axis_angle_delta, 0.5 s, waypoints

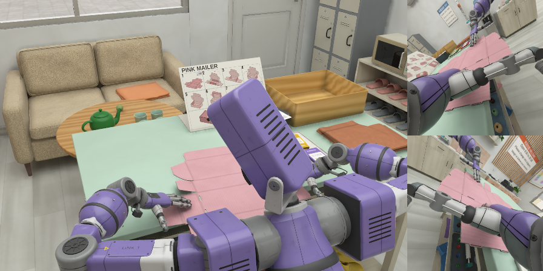R 442 -279 798, 7 13 -99, 43 89 15, 96, tips 122 1 31, 26 142 99, 4 152 103, -17 143 100. L 494 200 798, 4 -14 -99, -24 96 -14, 96, tips 122 -1 31, 26 -142 99, 4 -152 104, -17 -142 100. Base. Camera -485 450 1679, 81 -32 -48, -37 -93 -1

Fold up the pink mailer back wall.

right position: 1.7 1.8 -0.7; rotation: -0.13 0.03 0.99 2.9; thumb: 0.1 0.0 0.1; index: 0.0 -0.1 0.1; middle: -0.1 -0.8 0.8; ring: 0.0 0.0 0.0
left position: -0.9 2.1 -0.9; rotation: 0.03 0.10 0.99 3.1; thumb: 0.0 0.1 -0.1; index: 0.1 -0.5 -0.6; middle: 0.1 0.6 0.5; ring: 0.1 0.2 0.4
base: 0.0 0.0 0.0
